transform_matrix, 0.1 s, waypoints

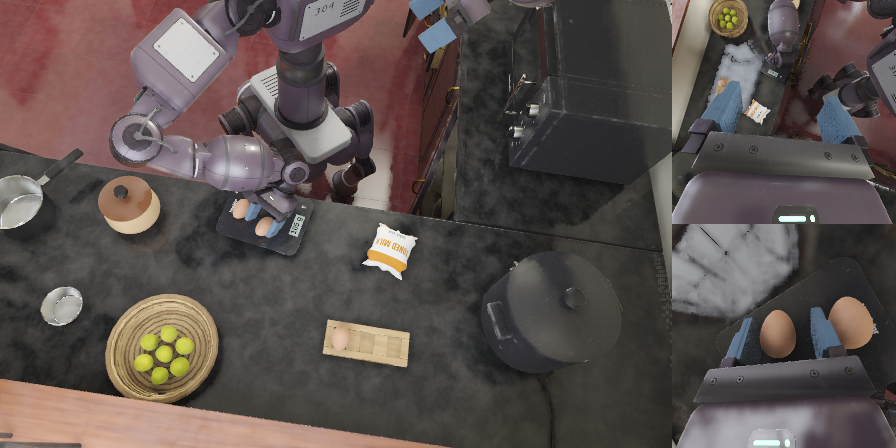R 470 -411 48, 19 -66 -73, -96 -27 0, 61. L 518 -70 556, -27 -70 -66, -83 52 -21, 94. Camera 953 -621 1157, -31 30 -90, 58 81 7
right matrix: 0.190 -0.964 0.185 0.470 -0.703 -0.266 -0.660 -0.411 0.686 -0.005 -0.728 0.048; gripper: 0.061
left matrix: -0.493 -0.826 -0.274 0.518 -0.490 0.523 -0.697 -0.070 0.719 -0.210 -0.662 0.556; gripper: 0.094

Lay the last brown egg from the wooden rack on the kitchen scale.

right matrix: 0.190 -0.964 0.185 0.470 -0.703 -0.266 -0.660 -0.408 0.686 -0.005 -0.728 0.054
left matrix: -0.493 -0.827 -0.270 0.518 -0.492 0.521 -0.697 -0.070 0.717 -0.211 -0.664 0.556
